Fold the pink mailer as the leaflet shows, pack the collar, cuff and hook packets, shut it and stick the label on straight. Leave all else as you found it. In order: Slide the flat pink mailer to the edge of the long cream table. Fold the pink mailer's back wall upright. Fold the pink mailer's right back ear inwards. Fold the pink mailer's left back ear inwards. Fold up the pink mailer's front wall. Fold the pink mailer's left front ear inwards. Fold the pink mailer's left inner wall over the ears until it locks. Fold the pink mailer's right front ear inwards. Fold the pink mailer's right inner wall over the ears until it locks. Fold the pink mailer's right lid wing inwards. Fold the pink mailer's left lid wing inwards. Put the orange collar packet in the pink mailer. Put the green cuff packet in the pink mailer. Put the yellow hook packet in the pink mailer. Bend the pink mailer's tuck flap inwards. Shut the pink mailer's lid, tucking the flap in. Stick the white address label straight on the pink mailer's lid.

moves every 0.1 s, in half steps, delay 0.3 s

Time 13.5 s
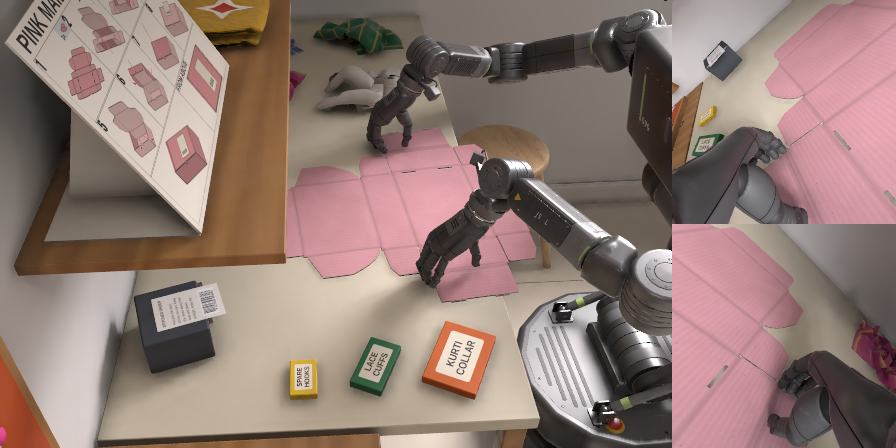C541 R528731585517599503403517485035t515522624i521572625m504572625r488572622l472574609e599708636 L549730483516599502597483515075t515498625i521408625m504408626r488407622l472406608e611682420

R533482487 L518484481
R513468494 L507470488
R500462500500500500500 L499464495
R499470502i499500500 L498470496m500499500
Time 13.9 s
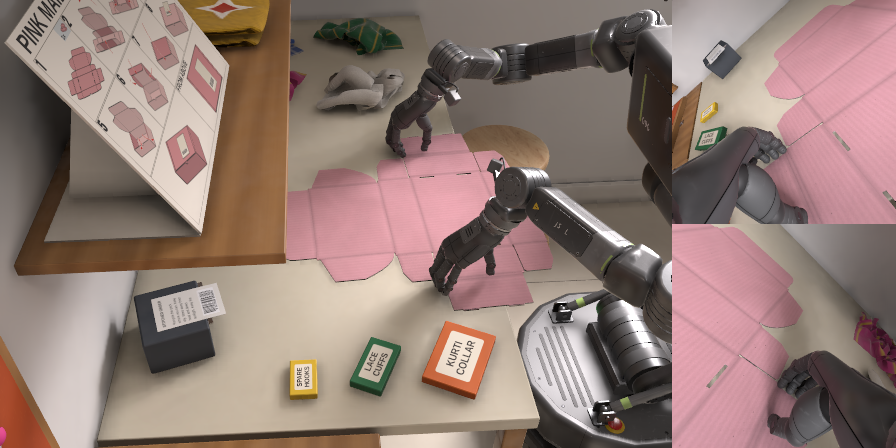C541 R539731581517599502402517490035t515522624i522572625m504572625r488572622l472574609e602709638 L554730478517599502598483510075t515498625i521408625m504408625r488407622l472406608e617681415

R499482502 L498482499
L500492500
L502498501
hold
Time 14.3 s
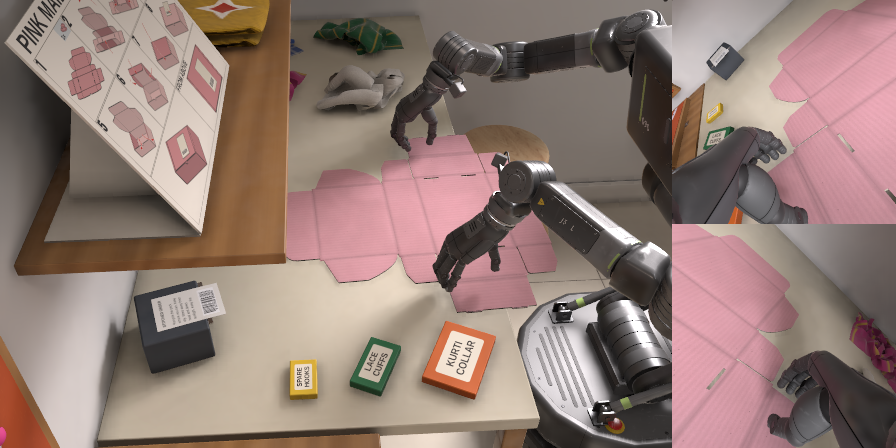C541 R540725580517598502402517491035t515522624i522572625m504572625r488572622l472574609e601708637 L555725476518598501598482509074t515498625i521408625m504409626r488407622l472406608e618678414

hold
hold
hold
R500498500
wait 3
Lt505498500i500497499
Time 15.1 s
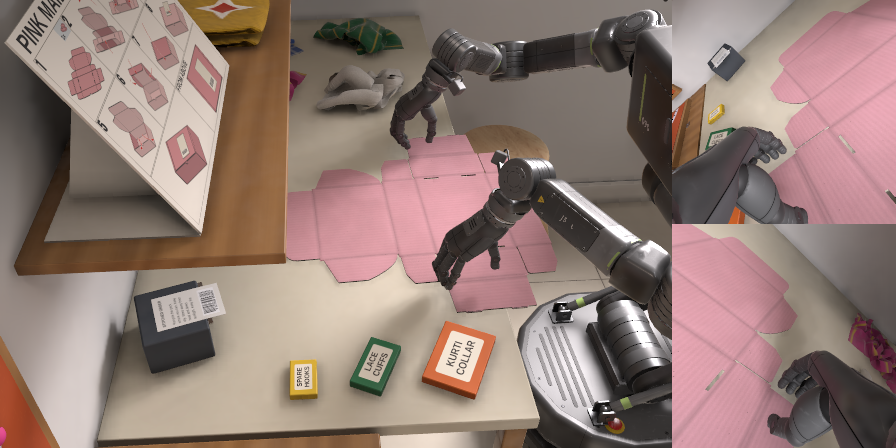C541 R540725580517598502402517490035t515522624i521572625m504572625r488572622l472574609e600707637 L555724476518598501598482509075t515498625i521408625m504408626r488407622l472406608e618678414

Lt530482499i501485497m500490500r500497500
Lt552455487i503467487m500469497r499484498l498495498
Lt552431469i505461481m500455489r497468492l494487493
Lt521421455i504468480m501452478r495455479l490476483
Lt490437459m501469480r496465479l490476480
Lt481465478i501491492l493483485
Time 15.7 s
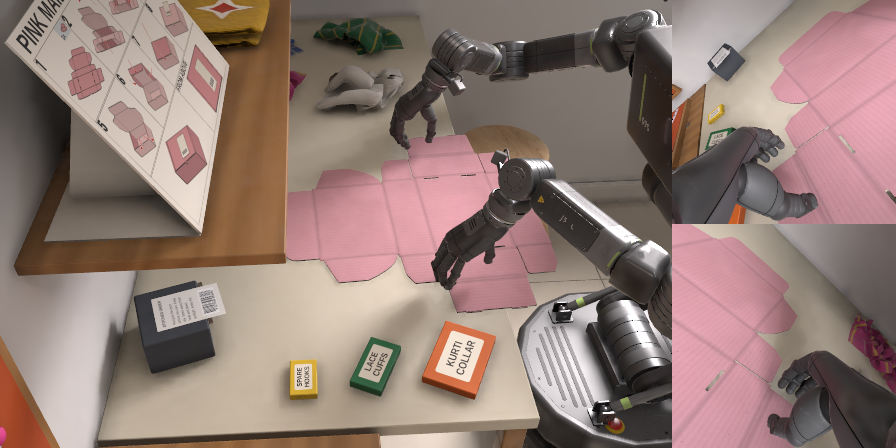C541 R540725580517598502402517490035t515522624i521572625m504572625r488572622l472574609e600707637 L555724476518598501598482509072t544482624i522393622m504396626r487403622l472405607e618678414

R502498501 Lt485486492i501494493m500494494r499493493l497493492
Lt493495498l499497496
R502496501 L504492505501502503500l500498497
R502492501 L508480514500504504500r500499498
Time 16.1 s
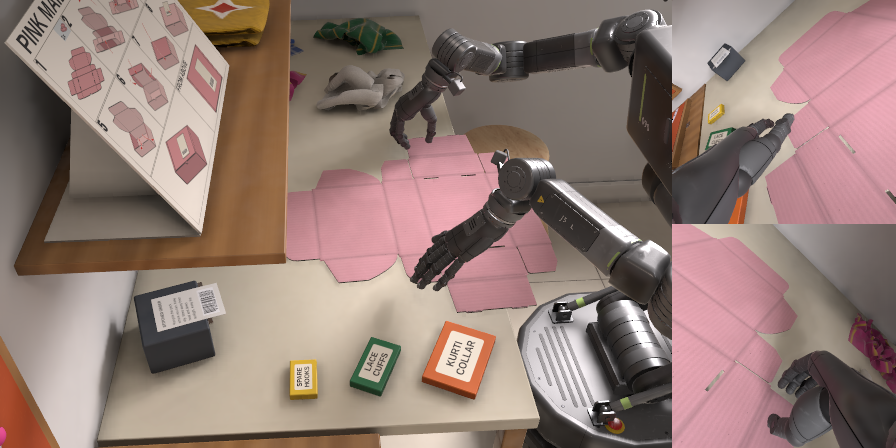C541 R540725580517598502402517490035t515522624i521572625m504572625r488572622l472574609e600707637 L555724476518598501598482509031t563401577i526361602m505349604r483358600l461382591e618678414

R500488500497500501500t500502500r500497500l500497500 L518482536498506511500t501500500
R497484501494498503500t500507499i500497500m500499500 L533502570499512518500r500499499
R495484501488494505500t500502500i500498500m500498500r500498500l500498500 L546522596498516524500r500501501e468518527
R492486502483490506500t500504499i500498500m500499500 L550530605497518526500e459524539
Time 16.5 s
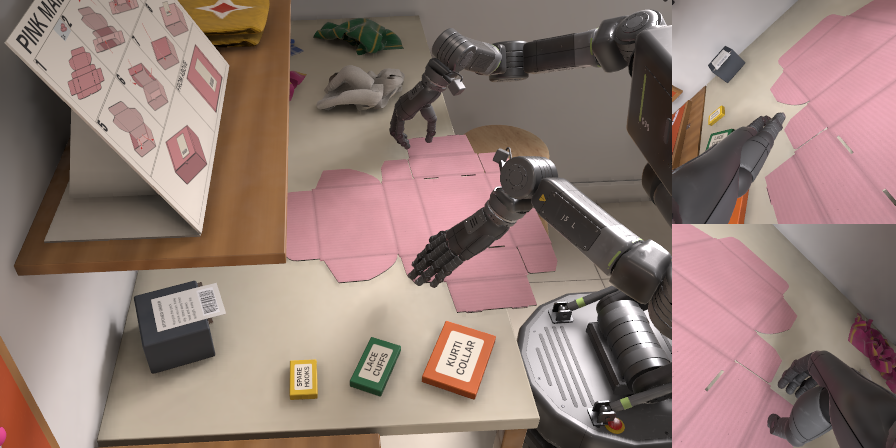C541 R540724580517598502402517491035t515522624i521572625m504572625r488572622l472574609e600707637 L555723477516599501598484508030t556396575i527357597m505346602r482355598l460378586e618678414

R487486502480490507500t501509498i500495499m500497500 L550530605496518527500t498499500r500501501e452532551
R485486503477490507500t500498500i500499500m500499500 L548530604498518527500e449540560
R486488501477488507500 L549532603498518527500e445546570
R486488501477488507500 L547532602497518526500t501500500e445548582
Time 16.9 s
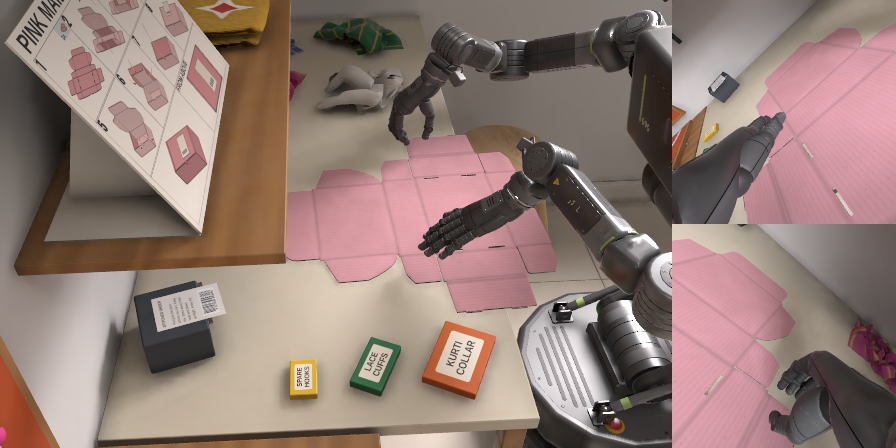C541 R539722580515599495402514486029t515526624i521570625m504570625r488570622l472572609e601707639 L562725494501600499600499499030t557397574i527357597m505346602r482355598l460378586e612681419

R487486499477488507500 L549530603497518526500e449550595
R487486502477490507500i500501500 L548530600497518526500t499500500e455550601
R487488499476490509500 L547534594497516526500t497499500e465550600
R487488499478490510500 L539536580499514522500e476544588
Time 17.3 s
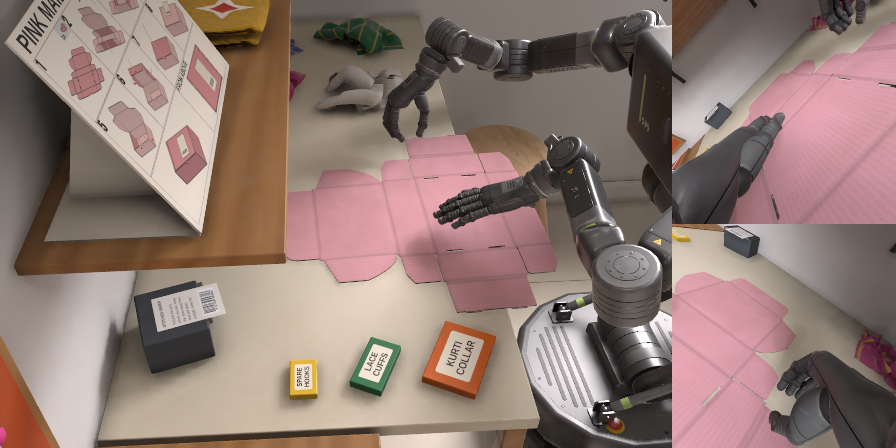C541 R535719580511598481403506476029t515525624i521568625m504569625r488570622l472572609e605709641 L570732514483598497598517486029t556396574i527357597m505346602r482355597l460378586e601689433

R487488499479488508500 L528538558500510516500t496499500e490536564
R487488499477488507500 L517546531499506509500t501500500e500532535
R486486496477488507500 L506542510e506524510
R486488496477488507500 L502536501e506518501
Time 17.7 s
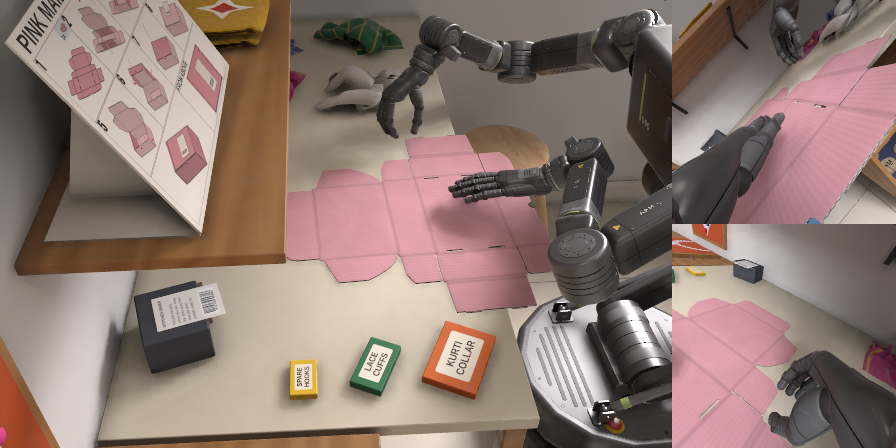C541 R532717579507594466405496469030t515524624i521569625m504569625r488570622l472572609e608711642 L578738533466594498591533475029t554396574i527357597m505346602r482355597l460378586e594699452

R485488498479488508500 L499524497501500505500
R486490501477490507500 L497518498499500513500i500501501
R487488499477490507500 L493520496499500522500i500501502
R485488498477490507500 L489520496498500531500m500501501
